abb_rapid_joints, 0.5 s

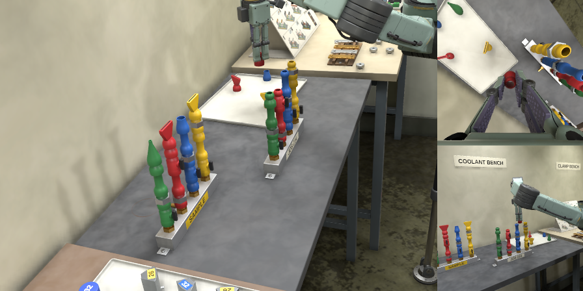R joints -60 113 72 101 63 101 104, 679 25 211, 1 0 -100, -47 88 -1, 20. Torso joints 618. Base. Camera 540 1376 717, 18 -84 -50, -98 -14 -12
MoveAbsJ [-59.6,113.1,71.9,101.1,63.4,101.4,103.6], vmax, fine, tool0;
g_MoveTo 20.3;
Set_torso [618.2];
Set_base [0.0,0.0,0.0];

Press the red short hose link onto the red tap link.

MoveAbsJ [-75.5,110.7,66.2,101.3,63.8,107.5,117.4], vmax, fine, tool0;
g_MoveTo 0.4;
Set_base [-0.1,0.0,0.0];
